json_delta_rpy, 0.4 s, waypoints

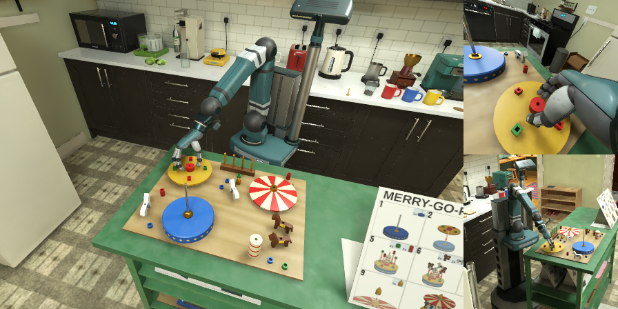R 516 -14 947, 23 34 -91, 83 -56 0, 48, tips 15 16 124, 21 78 126, 4 79 125. Base. Camera 1016 508 1543, -67 -44 -60, -58 81 5

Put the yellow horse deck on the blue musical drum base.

{"arm": {"position": {"x": 0.4, "y": -0.2, "z": 0.0}, "grip": 0.39, "thumb": {"thumb_x": 0.0, "thumb_y": 5.0, "thumb_z": 0.0}, "index": {"index_x": 0.0, "index_y": -5.9, "index_z": 0.0}, "middle": {"middle_x": 0.0, "middle_y": -5.0, "middle_z": 0.0}}}
